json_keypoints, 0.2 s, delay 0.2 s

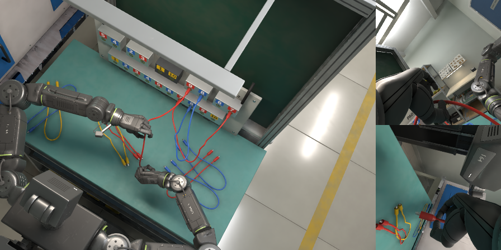R 399 -106 151, 49 73 -48, -83 56 -1, 0, tips 15 30 90, 16 44 92, 5 38 52, -9 36 47, -18 35 43. L 451 -95 364, 10 -72 -68, -14 67 -73, 14, tips 14 -21 91, 14 -58 91, 6 -37 61, -8 -34 54, -17 -33 49. Base. Camera 18 -312 1710, 38 8 -92, 49 -86 13
{"right": {"points": [339.4, -193.0, 208.2, 406.9, -111.6, 150.7, 390.4, -100.4, 150.6], "thumb": [14.8, 30.0, 90.2], "index": [16.1, 43.6, 91.6], "middle": [5.1, 38.0, 52.2], "ring": [-8.7, 35.7, 47.1], "little": [-18.2, 35.4, 42.9]}, "left": {"points": [439.6, -8.6, 446.1, 449.0, -84.0, 351.7, 453.8, -106.9, 376.7], "thumb": [14.3, -20.6, 90.8], "index": [14.1, -58.3, 91.3], "middle": [5.5, -36.7, 61.1], "ring": [-8.4, -33.8, 54.4], "little": [-17.4, -32.7, 48.8]}, "base": [0.0, 0.0, 0.000]}

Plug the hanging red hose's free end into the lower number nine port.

{"right": {"points": [339.4, -192.9, 208.3, 406.9, -111.5, 150.8, 390.3, -100.3, 150.6], "thumb": [16.0, 40.7, 84.7], "index": [18.0, 33.6, 85.1], "middle": [5.2, 38.0, 52.1], "ring": [-8.9, 35.8, 46.9], "little": [-17.9, 35.4, 42.9]}, "left": {"points": [438.4, -2.1, 452.4, 447.8, -77.6, 358.1, 452.6, -100.3, 382.8], "thumb": [14.4, -20.9, 90.1], "index": [14.1, -58.0, 91.3], "middle": [5.5, -36.7, 62.1], "ring": [-8.4, -33.7, 55.5], "little": [-17.1, -32.7, 49.0]}}
